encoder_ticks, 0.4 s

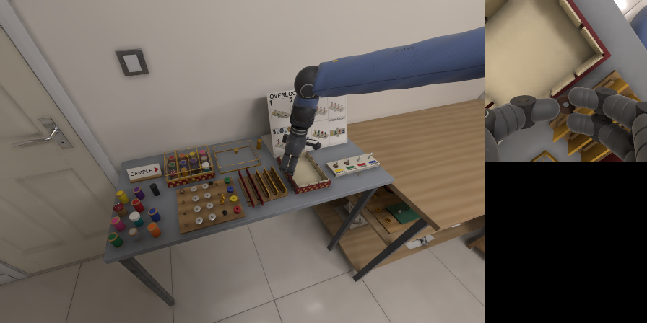R joints 109 32 -118 109 -67 9 8, 726 -148 74, 0 1 -100, -92 39 1, 8, tips 0 -19 160, 15 12 161, -15 12 161. Torso joints 658. Base. Head 4 43. Camera 140 1 659, 72 6 -69, 7 -100 0
3288,2416,700,3289,1281,2155,2137,8,0,-19,160,15,12,161,-15,12,161,658,0,0,2048,2096,2540

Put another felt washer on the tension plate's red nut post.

3301,2485,665,3238,1277,2167,2016,0,0,-14,157,15,9,159,-15,9,159,660,0,0,2048,2095,2540
